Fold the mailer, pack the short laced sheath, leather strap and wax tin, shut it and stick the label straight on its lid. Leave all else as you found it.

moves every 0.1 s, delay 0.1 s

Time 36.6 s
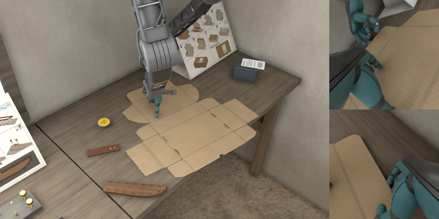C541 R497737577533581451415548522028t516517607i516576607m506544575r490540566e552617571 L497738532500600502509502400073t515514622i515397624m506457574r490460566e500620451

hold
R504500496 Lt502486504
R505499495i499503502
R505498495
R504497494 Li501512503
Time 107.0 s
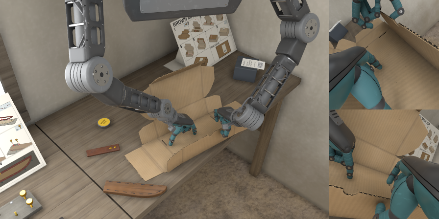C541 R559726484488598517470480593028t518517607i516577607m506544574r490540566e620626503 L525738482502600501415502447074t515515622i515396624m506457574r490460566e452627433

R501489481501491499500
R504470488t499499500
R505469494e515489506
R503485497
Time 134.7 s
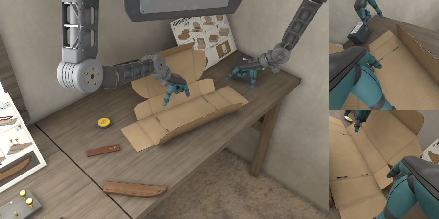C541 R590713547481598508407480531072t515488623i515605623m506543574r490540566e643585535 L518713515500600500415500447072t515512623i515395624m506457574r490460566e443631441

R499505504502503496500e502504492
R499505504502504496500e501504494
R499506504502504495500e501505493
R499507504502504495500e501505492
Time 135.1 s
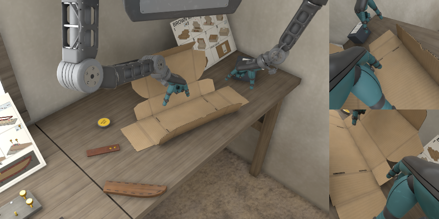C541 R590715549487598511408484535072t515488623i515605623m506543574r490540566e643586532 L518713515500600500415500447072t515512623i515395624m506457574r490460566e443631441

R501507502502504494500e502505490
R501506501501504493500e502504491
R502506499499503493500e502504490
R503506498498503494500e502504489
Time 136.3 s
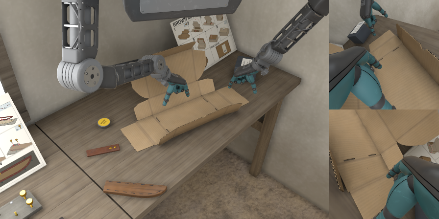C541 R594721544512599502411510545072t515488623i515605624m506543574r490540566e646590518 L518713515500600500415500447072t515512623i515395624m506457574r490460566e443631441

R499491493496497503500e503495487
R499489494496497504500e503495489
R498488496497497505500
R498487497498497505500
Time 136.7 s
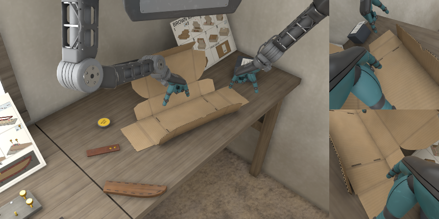C541 R593717540508600495409510541072t515488623i515605624m506543574r490540566e648587512 L518713515500600500415500447072t515512623i515395624m506457574r490460566e443631441

R498485499499498506500
R497484502500498507500e503493491
R497484503501497507500e503492493
R498484506503497507500e503492493
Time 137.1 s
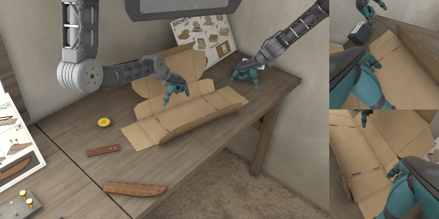C541 R592710539500600493407502537072t515488623i515605624m506543574r490540566e649584507 L518713515500600500415500447072t515512623i515395624m506457574r490460566e443631441

R498484506503498507500e502494493
R498484507504499507500e502493494
R498485508504499506500
R499486508504499505500
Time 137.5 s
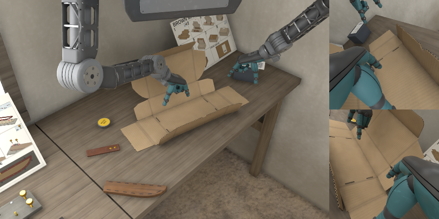C541 R591703542489599498406491534072t515488623i515605624m506543574r490540566e650581505 L518713515500600500415500447072t515512623i515395624m506457574r490460566e443631441

R499487507504499504500
R499489506504499504500e501495498
R499491505503499503500e501496501
R500493505502499502500e501497500
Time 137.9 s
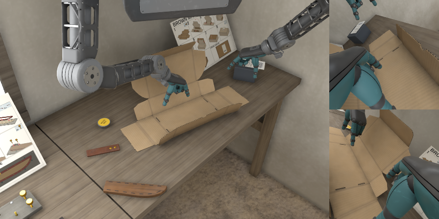C541 R590697545483598504407482532072t515488623i515605624m506543574r490540566e651578503 L518713515500600500415500447072t515512623i515395624m506457574r490460566e443631441

R500496503502500502500e501497499
R500498502e500499499
hold
hold
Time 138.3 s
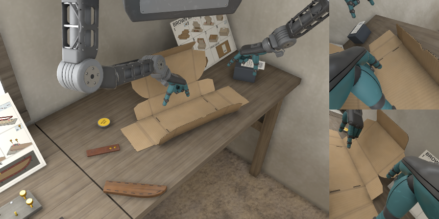C541 R590695547480598507407479531072t515488623i515605624m506543574r490540566e651577503 L518713515500600500415500447072t515512623i515395624m506457574r490460566e443631441

hold
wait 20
R500517500t500516501i500484501e496517495 L499521500
R501534499t500517499i500483498e490534492 L499543501
R499540500t500514501i500491502e486541492 L498551501
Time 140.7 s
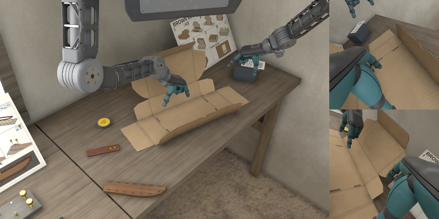C541 R590698547481598507407479531066t515492623i515601624m506543574r490540566e651580502 L519717515500600500415500447072t515512623i515395624m506457574r490460566e444632442

R500536500t500523500i501479500m500500497r500500498e486535495 L499547502
R500522499t500501499i500498498m501500500r499500500e491521498 L499533501
R500507500t500506499i500493499m501500500r500500499e497507500 L499518501
Rt501514498i501487498m500500498r500500498e500501500 L501511500
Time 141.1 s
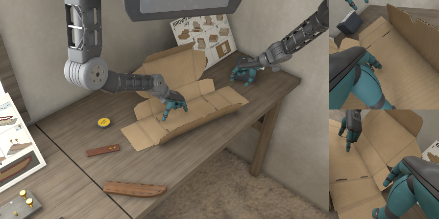C541 R590713547480598507407479531032t515514624i516579625m506543573r490540565e645594499 L518736516500600500415500447072t515512623i515395624m506457574r490460566e445636452

R500500500t502525497i502475496r500500497 L501509500
Rt502517497i502484496m500500497r500500497 L499508499
Rt500505499i500497499m500500497r500500497 Lt500497501
Rt499496501i499505502m500500497r500500497 Lt500496501i500498499
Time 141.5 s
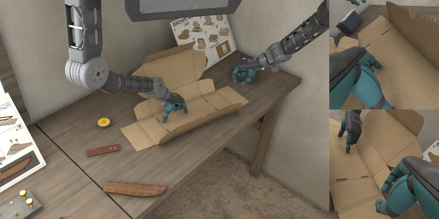C541 R589713547480598507407479531005t517532621i517561621m506543571r490540562e645595499 L518738516501600500415501447074t515515622i515396624m506457574r490460566e445637454

Rt498472501i498527501m500500505r500500505
Rt499479502i499520501m500500505r500500505 Lt500495502
Rt500493502i500505500m500500502r500501502 Lt501494502i501497499
R501499500t500492500i500506499m500500501r500500501 Lt501493503i501496499
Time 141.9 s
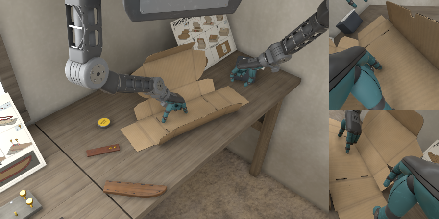C541 R590713547480598507407479531035t516513623i515582623m506543573r490540565e645595499 L518738516501600500415501447074t515516622i515396624m506457574r490460566e445637454

Rt500494498m500500501
R501499501500499500500i499507500 Lt500492503i501496499
Rr500500501
Rt499499499 Lt500492502
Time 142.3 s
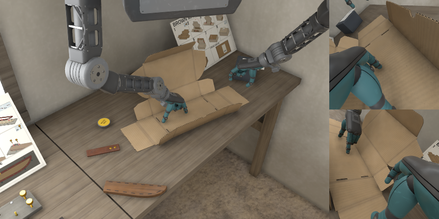C541 R590713547480598506407479530044t516507622i515587622m506543574r490540565e645595499 L518738516501600500415501447074t515514622i515394624m506457574r490460566e446637454

Rt499499500
R495501509497500501500t497500500
R485504525493500503500t498500500 Lt500491503
R478505538490499504500
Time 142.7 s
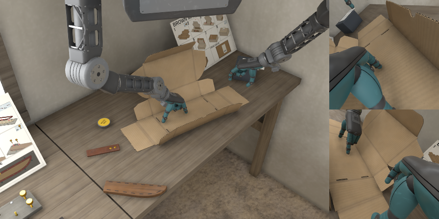C541 R589713548479598505407479530045t514505621i515588622m506543574r490540566e645595501 L518738516501600500415500447074t515514622i515394624m506457574r490460566e446637453

R476505540489499504500
R477505539489499504500 Lt500491503i500497499
R476506539489499505500
R477511535491499504500 Lt500491503
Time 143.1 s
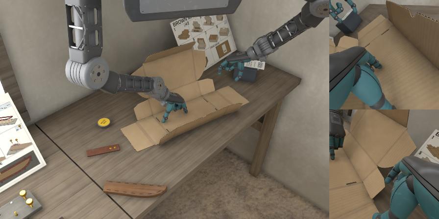C541 R578716564473596489408478532045t513506621i515588622m506543574r490540566e638605515 L518738516500600500415500447073t515513623i515394624m506457574r490460566e446637453

R479521526
R482528512499500500500 Lt500491503i500498499
R487532499 Lt500490503
R493525494500500500500 L500508499
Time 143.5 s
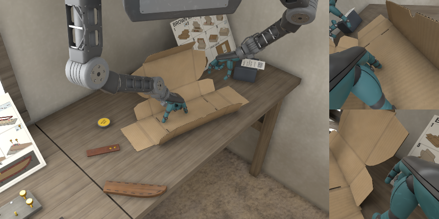C541 R569724574470593481409477533045t513506621i515588622m506543574r490540566e625617525 L518738516500600500415500447073t515513623i515393623m506457574r490460566e446637453

R498512496 Li500499500
R504500493501500499500
R509495480501500498500
R511492469502500497500
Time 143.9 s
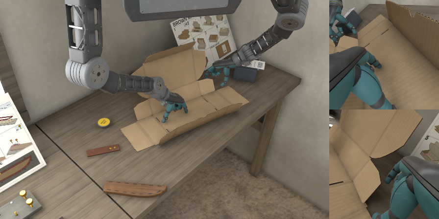C541 R567730572470593481408477533045t513506621i515588622m506543574r490540566e621621525 L518738516500600500415500447073t515513623i515393623m506457574r490460566e446637453

R509487468503500495500 Li501500500
R504487468504500493500e526478479
R498493466505500491500
R490499465506500492500i501500499 Lt500489503
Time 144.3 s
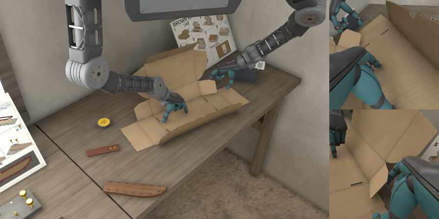C541 R570726558477596485407483532045t513506621i514588622m506543574r490540566e632613516 L518738516500600500415500447073t515513623i515394623m506457574r490460566e446637453

R484503468505500493500 Li500501500
R478505473503499495500
R473506481502499497500i501501500
R470508490 Lt501488503
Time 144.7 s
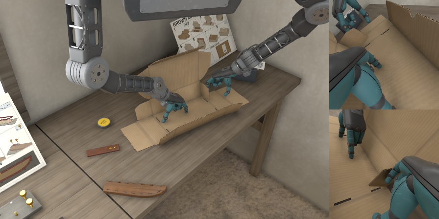C541 R564727545487599492406491531045t513506621i515587622m506543574r490540566e636609512 L518738516500600500415500447073t515513623i515393623m506457574r490460566e446637454

R470510499t501500500 Li501502501
R477508503 Li501503501
R490504503t502500500i500501501 Lt501487503i501505501
R507498500 Li500506502
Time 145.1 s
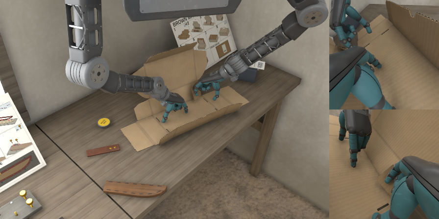C541 R552731543488599492405491531045t514506621i516588622m506543574r490540566e630614517 L518738516500600500415500447073t515513623i515393623m506457574r490460566e446637453

R522492498 Lt500487504i500508503
R531489501i499501500 Li500510504
R531489508 Lt500486504i501512503
R525487516499501501500t500494503i500508503 Li501512503
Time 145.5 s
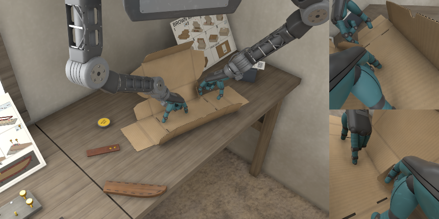C541 R559728543488599492405491531045t515506621i515588623m506543574r490540566e634611514 L518738516501600500415501447073t515514622i515394624m506457574r490460566e446637454

R519483520498501502500t501492503 Lt501485504
R520483512499506501500 Li501512503
R527488493499516498500t500497500 Lt501485504i501513503
R533493476499522496500t499499500i500499500
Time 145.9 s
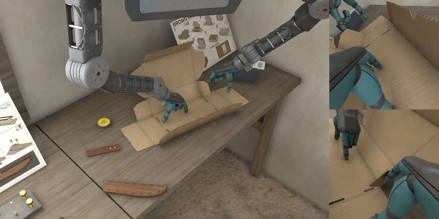C541 R568721549486599492407490535056t516499624i515597625m506543574r490540566e639604513 L518738517501600500415501447073t515514622i516396624m506457574r490460566e446637454

R533494474500522496500e512482457 Lt501484504
R531494475500521496500 Lt501484504
R523496482500516497500
R511499491 Lt501484504
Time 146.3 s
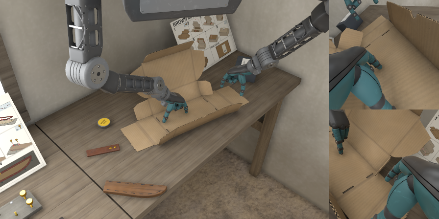C541 R582718539490599494422496563057t515498624i515595625m506543574r490540566e644597496 L519738517501600500415501447072t515513623i515396624m506457574r490460566e446637454

R503500500500501499500 Lt501484504
R500500501
Lt501483504
hold
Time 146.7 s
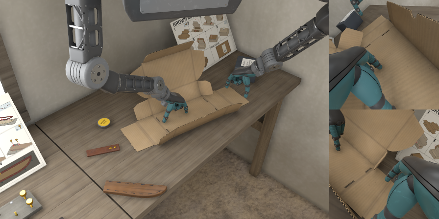C541 R585718537491599495426497568057t515498624i515595625m506543574r490540566e644596491 L519738517501600500415501447072t515513623i515396624m506457574r490460566e446637454

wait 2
R500501499
hold
Lt500483504
hold
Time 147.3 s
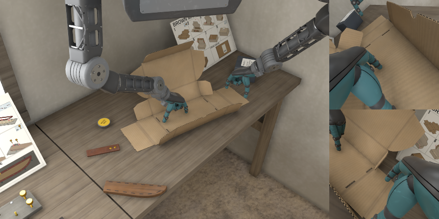C541 R585718537491599495426497567057t515498624i515595625m506543574r490540566e644596491 L519738517501600500415501447071t515512623i515396624m506457574r490460566e446637454

hold
R516500487500507499500
R532502473500513498500
R541508464499510498500
R539513467
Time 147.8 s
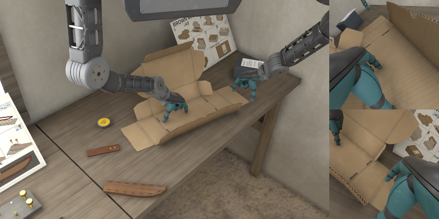C541 R594719529492600495434499576057t515498624i515596625m506543574r490540566e642594481 L519738517501600500415501447070t514512623i515396624m506457574r490460566e446637454

R532517466 Lt501484504
R521518463
R498512469
R478504478 Lt501485504
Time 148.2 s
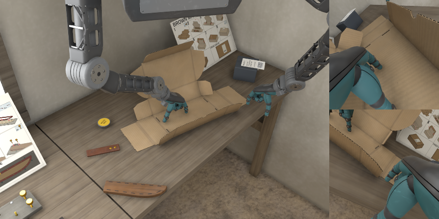C541 R605726514492600495436499576057t515498624i515596625m506543574r490540566e636596468 L519738517501600500415501447070t515511623i515396624m506457574r490460566e446637454

R480500489
R491500498
R491499512
R483497524 Lt501486503
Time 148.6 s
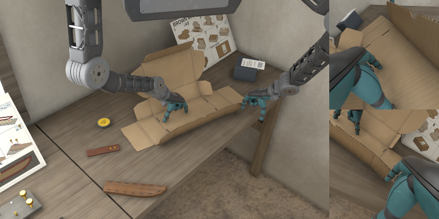C541 R598726511493600495435499576057t515498624i515596625m506543574r490540566e632597463 L519738517501600500415501447070t515511623i515396624m506457574r490460566e446637454

R477493527
R473491523i500501500 Lt501486503
R468492515 Lt501486503i500512503
R466493506
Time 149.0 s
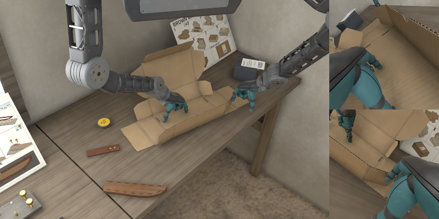C541 R588723521493600495436499576056t515498624i515594626m506543574r490540566e636598471 L519738517501600500415501447070t515512623i515397624m506457574r490460566e446637454

R465495496i500503499
R467497488
R472501480
R478503473i501502500
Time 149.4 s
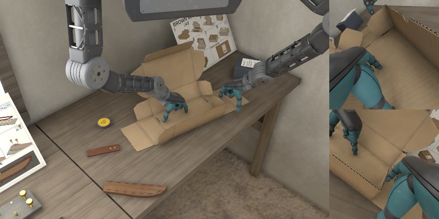C541 R573721519493600495436499577057t515498624i514596625m506543574r490540566e634600471 L519738517501600500415501447070t515512623i515397624m506457574r490460566e446637454

R486506469500500500500
R493507470 Lt502487504
R498504481i501499500
R500501496i501498500
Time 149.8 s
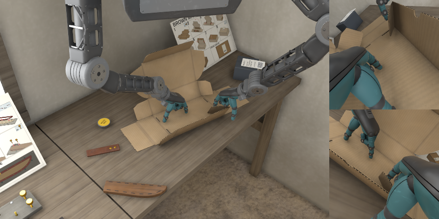C541 R568724506492600495436499577058t515498624i515598625m506543574r490540566e626602459 L519738517501600500415501447070t515512623i515397624m506457574r490460566e446637454

R503497515
R507494529
R515494534i500499501
R521496529500501500500t500506500i500493499
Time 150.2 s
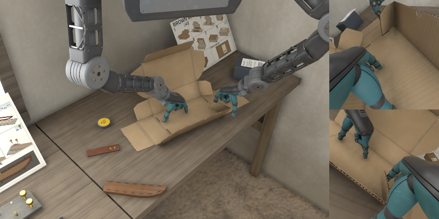C541 R570722514493600495436499577057t515498624i516596625m506543574r490540566e629602463 L519738517501600500415501447070t515512623i515397624m506457574r490460566e446637454

R528499525499505500500t501510496i500486490
R533503525498510500500t500513488i500488487
R535506528497518500500t501512483i501490485 Lt502488503
R534508530496525500500t500504491i500497493
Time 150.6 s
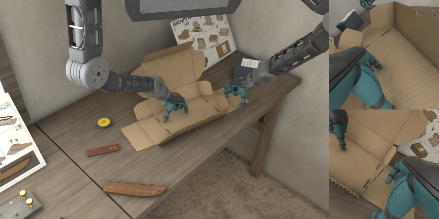C541 R583722526492599494445501583037t516511617i516581614m506543574r490540566e635600472 L519738517501600500415501447070t515512623i515397625m506457574r490460566e446637454

R534509532496529500500t500503495i500498497
R535509533495529500500t500507498i500495500m500500499r500500499
R535509533495529501500t500503497i500499498m500500501r501500500
R532508531496527500500t500507499i501492496m500500499r500500499
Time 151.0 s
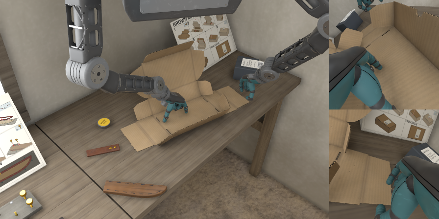C541 R598726540488599491484507598027t516518608i516576609m506543574r490540566e633604473 L519738517501600500415501447070t515512623i515397625m506457574r490460566e446637454

R519505518498517500500t500498499i500502499m500500501r500500501
hold
Lt501488503
R500500500
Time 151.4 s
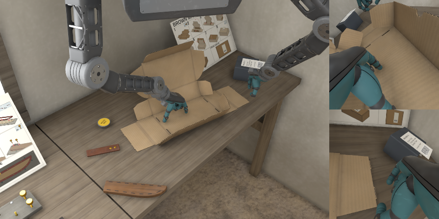C541 R604728546485598491504510599028t516517607i516577607m506543574r490540566e632607475 L519738517501600501415501447070t515512623i515397625m506457574r490460566e446637454

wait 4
Lt502489503i501511503
hold
hold
R501519497 Lt501489503
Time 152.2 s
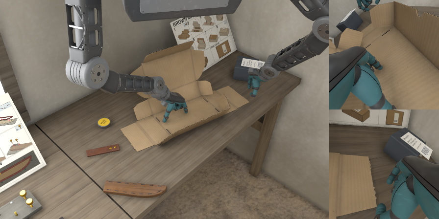C541 R604728546485598491504510599029t516517607i516577608m506543575r490540567e632607475 L519738517501600501415501447070t515512623i515398625m506457574r490460566e446637454

R500535496
R498530497
R500516499 Li500509502
R501510499 Li500509502
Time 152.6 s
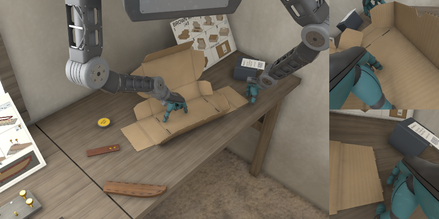C541 R604739545485598491504510599029t516517607i516577608m506543575r490540567e626614477 L519738517501600501415501447070t515512623i516398625m506457574r490460566e446637454

R500509500
R500506500
hold
hold
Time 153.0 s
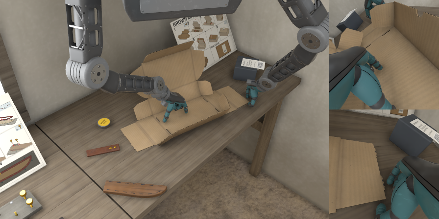C541 R604742546485599491504509599028t516517607i516576606m506543575r490540567e624617478 L519738517501600501415501447070t515512623i515398625m506457574r490460566e446637454

R498501497
R495501495i500502502
R490501493
R487501491499500500500i500502502
